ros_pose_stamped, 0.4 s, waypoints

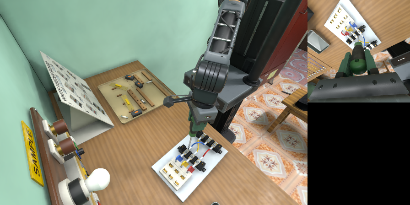R 479 249 1032, 1 0 -100, -45 -90 0, 31. Base. Camera 796 447 1484, -41 -56 -72, -81 58 0
pose: {position: {x: 0.4795, y: 0.2495, z: 1.0324}, orientation: {x: 0.973, y: -0.229, z: 0.007, w: 0.000}}
gripper: {position: 0.0309}
base: {forward: 0.0000, left: 0.0000, turn_left: 0.000}

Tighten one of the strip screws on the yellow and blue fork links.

pose: {position: {x: 0.4674, y: 0.2468, z: 1.0469}, orientation: {x: 0.995, y: -0.098, z: 0.008, w: 0.000}}
gripper: {position: 0.0217}
